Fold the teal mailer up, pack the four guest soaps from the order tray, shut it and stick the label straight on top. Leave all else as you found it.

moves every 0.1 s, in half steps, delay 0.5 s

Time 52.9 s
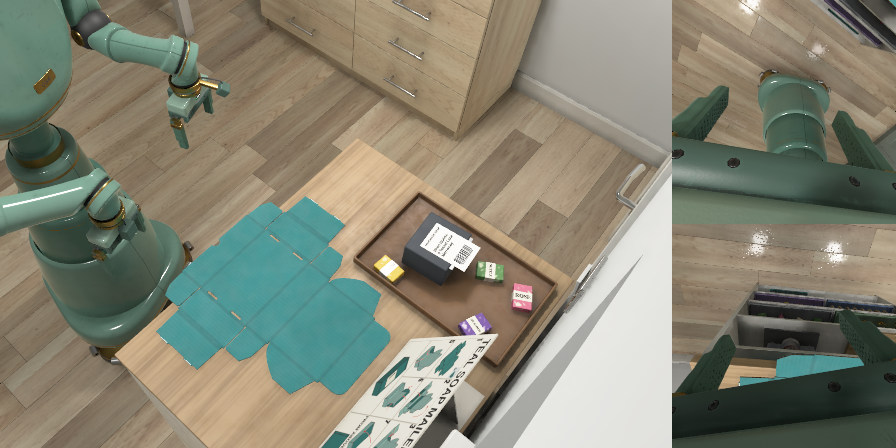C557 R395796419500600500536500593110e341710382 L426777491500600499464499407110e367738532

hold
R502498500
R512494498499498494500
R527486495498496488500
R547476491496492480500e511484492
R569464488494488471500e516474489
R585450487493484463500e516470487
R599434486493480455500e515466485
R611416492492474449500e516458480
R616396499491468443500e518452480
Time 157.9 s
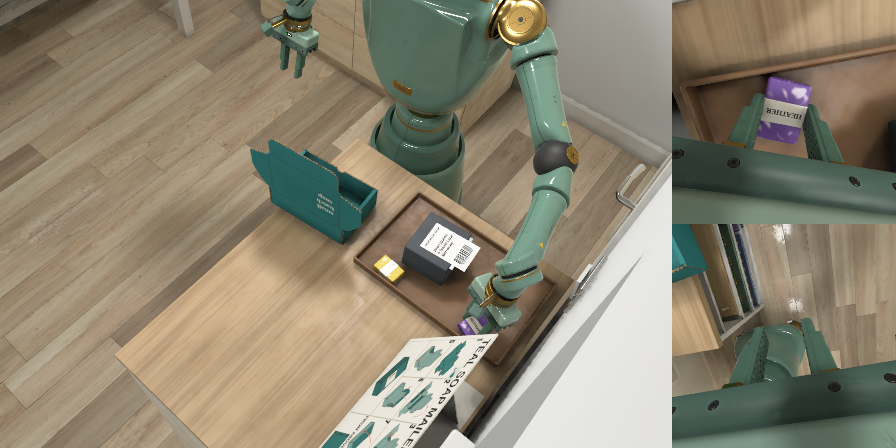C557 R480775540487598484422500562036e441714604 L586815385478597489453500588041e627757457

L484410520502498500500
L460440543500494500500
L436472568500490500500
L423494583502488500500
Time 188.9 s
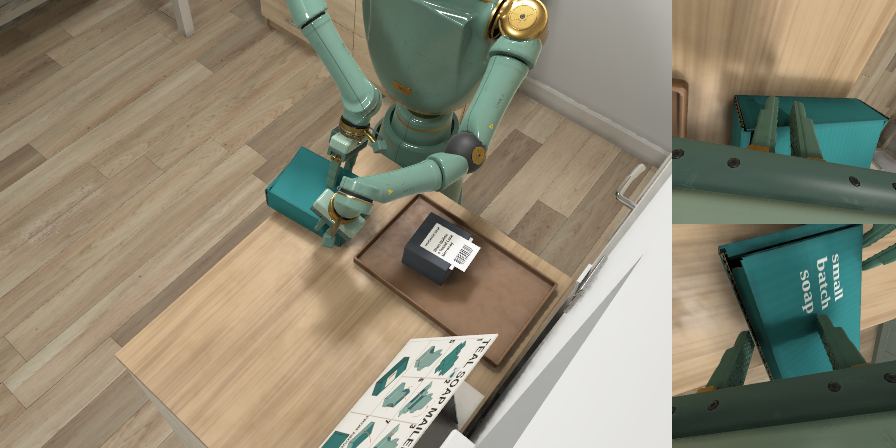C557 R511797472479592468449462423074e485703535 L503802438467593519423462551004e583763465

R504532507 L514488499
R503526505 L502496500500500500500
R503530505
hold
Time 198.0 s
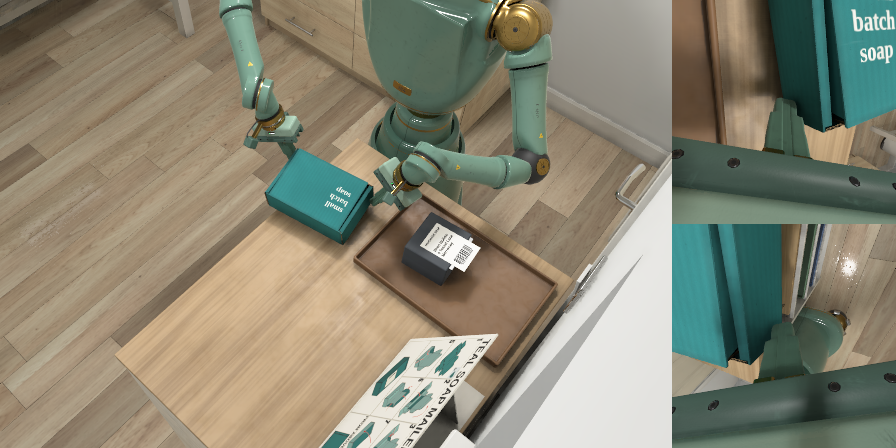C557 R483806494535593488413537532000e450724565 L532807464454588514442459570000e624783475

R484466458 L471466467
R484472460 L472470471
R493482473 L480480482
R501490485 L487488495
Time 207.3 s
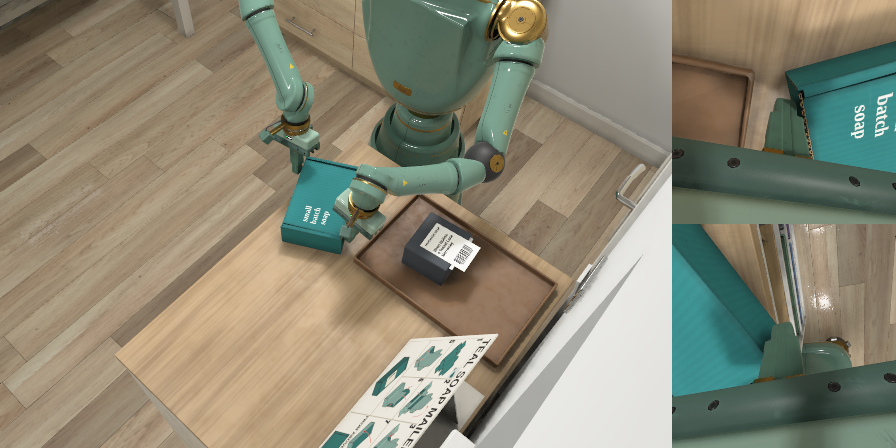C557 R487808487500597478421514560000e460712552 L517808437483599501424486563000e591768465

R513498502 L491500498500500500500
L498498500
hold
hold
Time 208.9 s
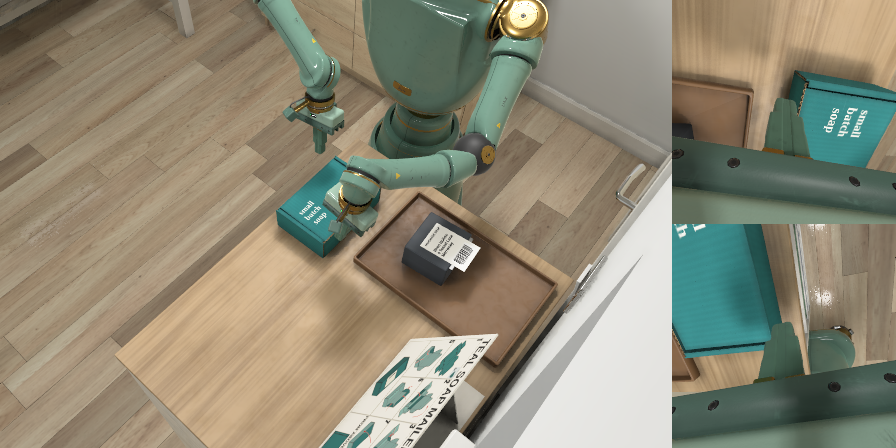C557 R499791491501598478422514560000e462701554 L513791429482598498426488566000e585758461

L623492502449552498500e659524550
R500500500 L620500507451554498506e676498565
L598502509456546496500e664462563
L575500507463538497500e633450563
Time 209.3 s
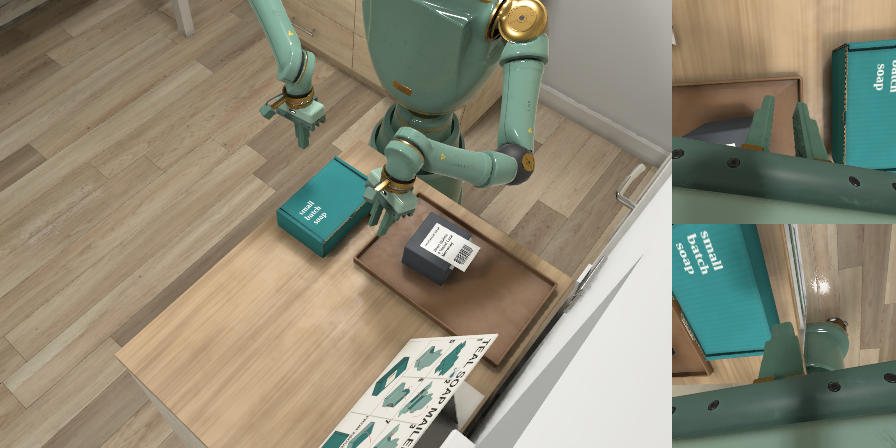C557 R489782485506599485422514561000e461700556 L535781427478595476448509585021e609762458

L559502509469534498500e594486573
L561506508467536498504e562546604
L573514510461540500500e543584642
L586520509457544498500e538572660
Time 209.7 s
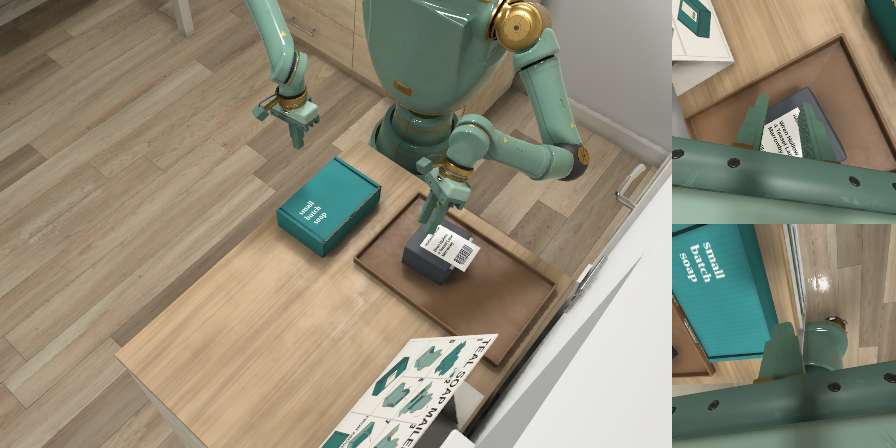C557 R487781484507599486422514561000e461701556 L560779427464582455481541589032e643766467

L580526511457544498500
L567530511457544498500
L557538509457544500500
L548542507459542500500e504508562
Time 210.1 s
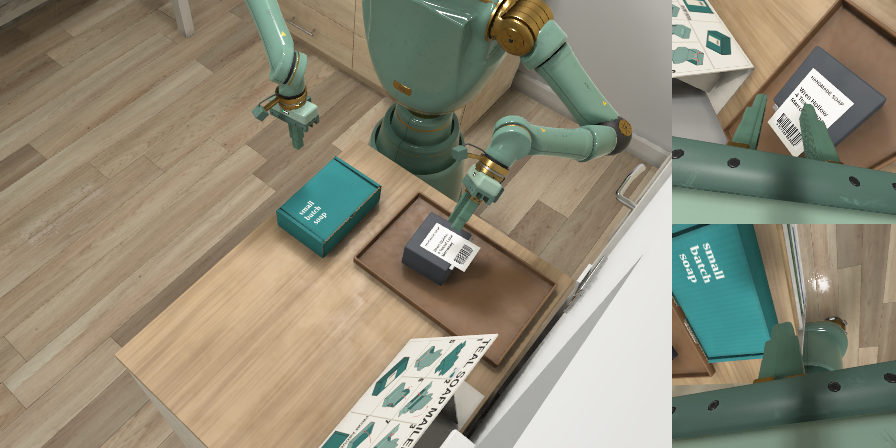C557 R486781484507599486423514562000e461701556 L574779429451569447505563578036e665764484

L535538501467532500500e491518536
L518530498478520500500e487520515
L504518497488510500500
hold
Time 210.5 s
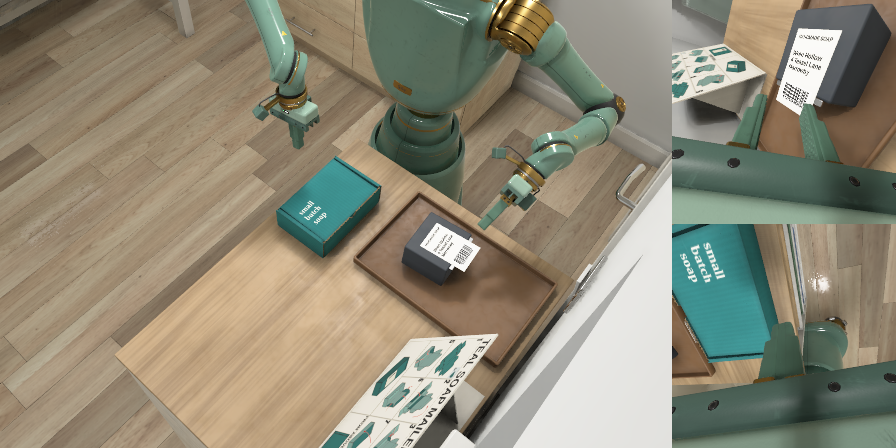C557 R487781484507599486422514562000e461701555 L590784431433552447526583549036e673773513

hold
hold
hold
L493504497495500507500
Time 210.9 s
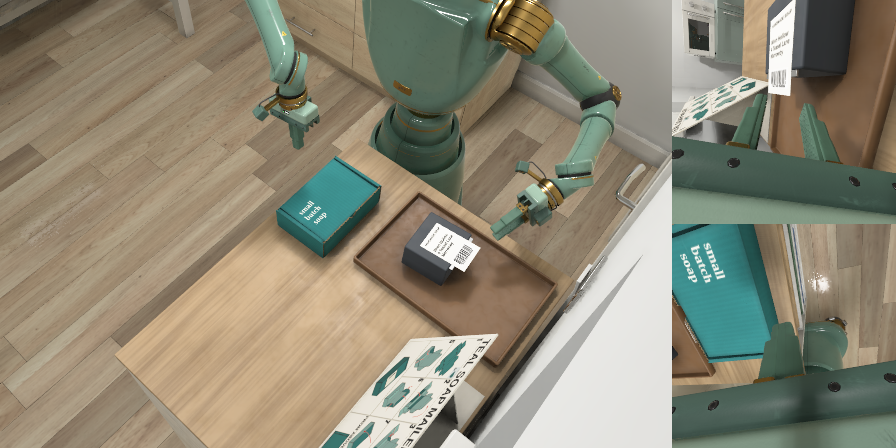C557 R487781484507599486422514562000e461701555 L598792431421540453533592522036e672775522

L486510493491500516500
L479516488486500523500
L473518485485500525500
L468512484489500518500
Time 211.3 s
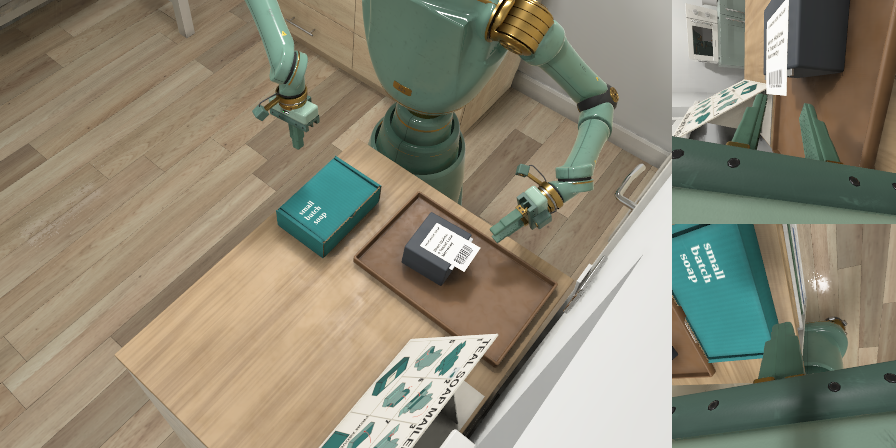C557 R487781484507599486422514562000e461701556 L598793431420539454534592519036e672776522

L468504484496498509500
L470502484
L475500487
L486500491
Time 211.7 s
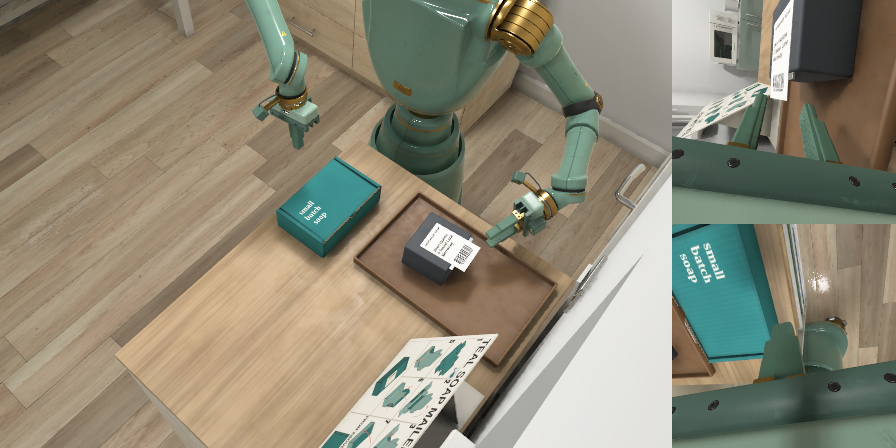C557 R487781484507599486422514562000e461701556 L595795429416525451522597512036e665783524

hold
hold
L502498502500500500464
hold
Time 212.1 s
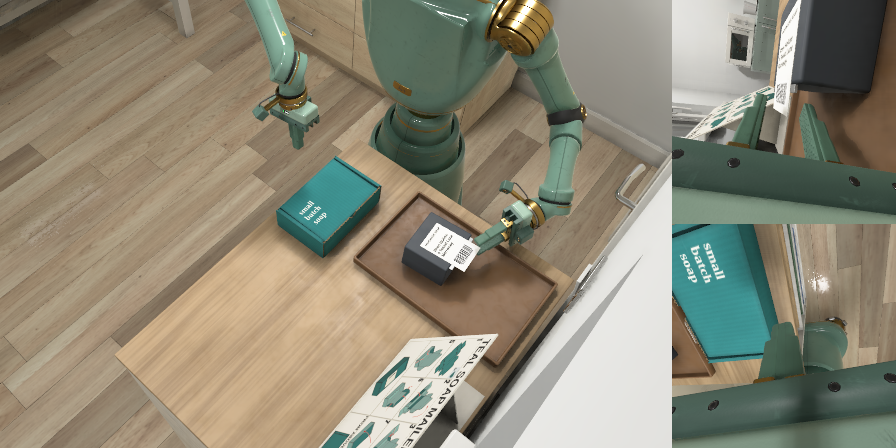C557 R487781484507599486422514562000e461701555 L588797425415518450515598509036e657790522

L500496500
hold
hold
L500496500
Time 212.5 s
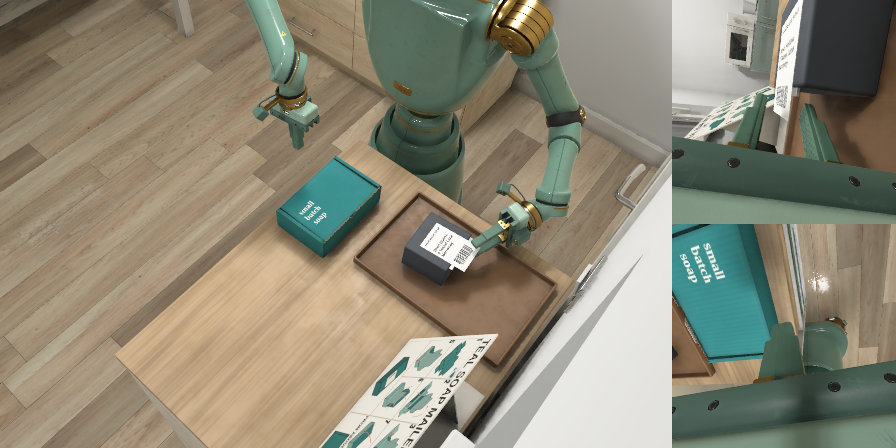C557 R487781484507599486422514562000e461701555 L587797424415518450515598510036e656790521

L500492500
L500488500498502498500
L500484500493502497500
L502470500482502491500
L502454500473502485500
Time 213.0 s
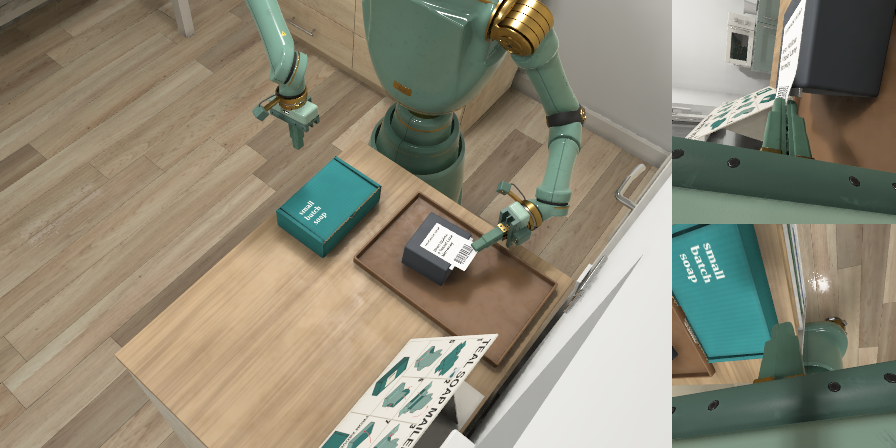C557 R487781484507599486422514562000e461701555 L587796424415518450515598509000e656790521

L500436502470502484500
L498426502473504485500
L498430502477504488500
L498442502482502491500
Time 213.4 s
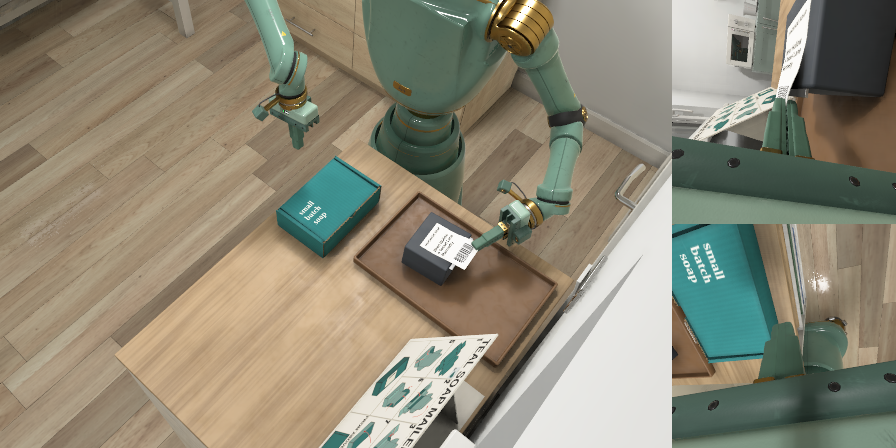C557 R487781484507599486422514562000e461701556 L587794424415518450516598507000e657789520

L498464502489500496500
hold
hold
hold
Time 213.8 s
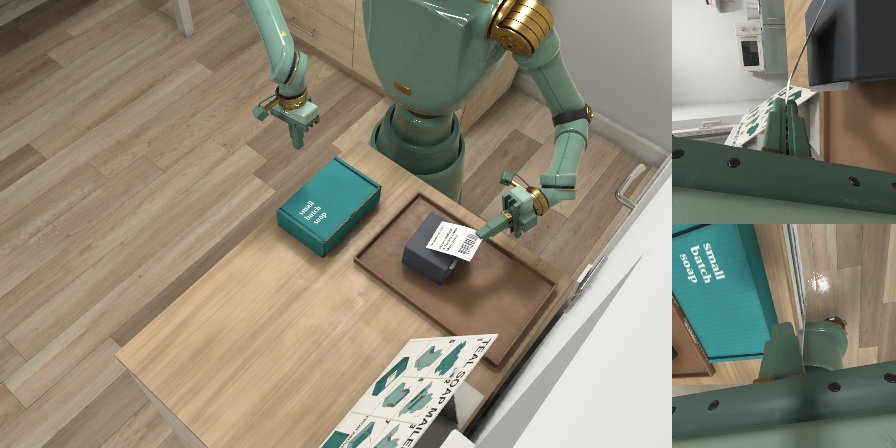C557 R487781484507599486422514562000e461701556 L587782424416517448527595487000e660787518

L485500505
L464500511500502500500
L435500519
L414500527500502500500
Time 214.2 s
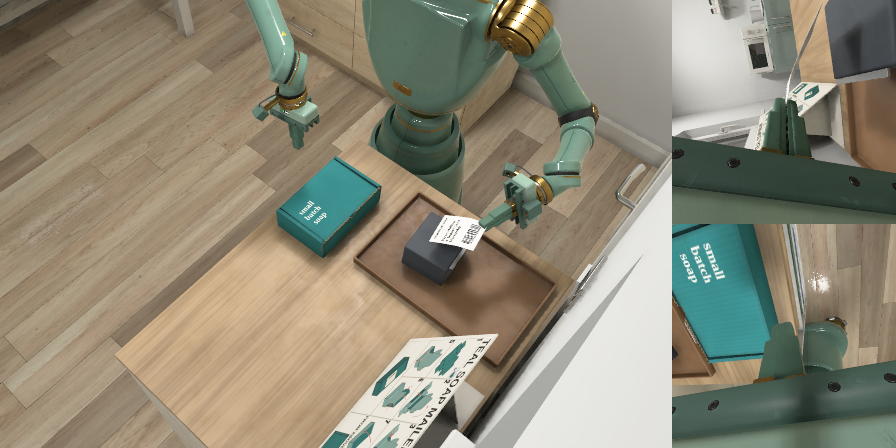C557 R487781484507599486422514562000e461701555 L586774425416516447531593479000e662785517

L403500534500502500500e449532488
L402502540500504500500e434540497
L403504546e425542505
L406508549500504500500e421540514
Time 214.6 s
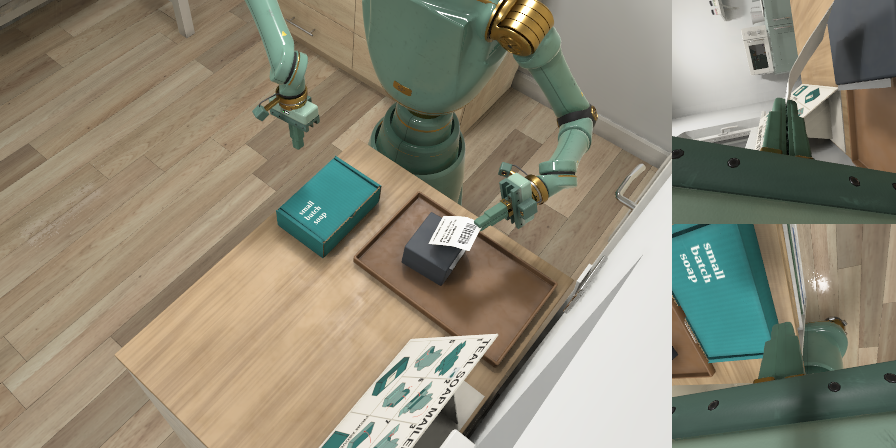C557 R487781484507599486422514562000e461701556 L583774425416516448531593479000e661786516

L409510553e417536523
L409510555500504500500e416532531
L412512560e418526541
L415516562500504500500e422520548
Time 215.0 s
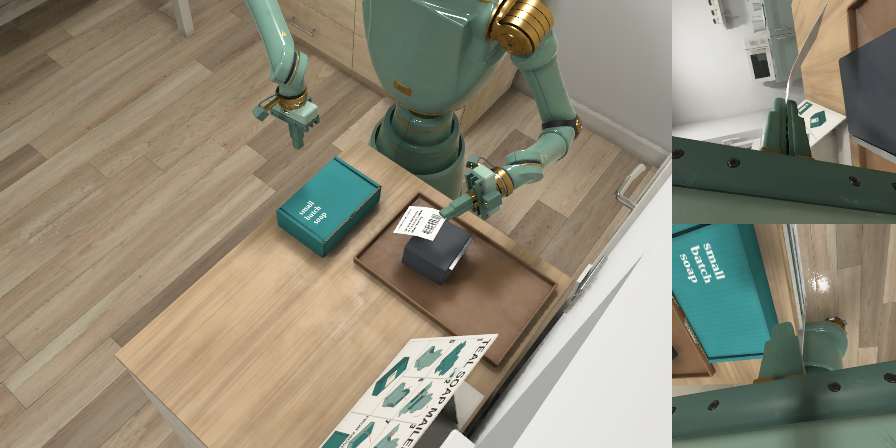C557 R487781484507599486422514562000e461701555 L563775432415516450530593478000e651792514

L423516562e431512551
L431516561500504498500e443506552
L442516556e455500550
L453514550e466498544
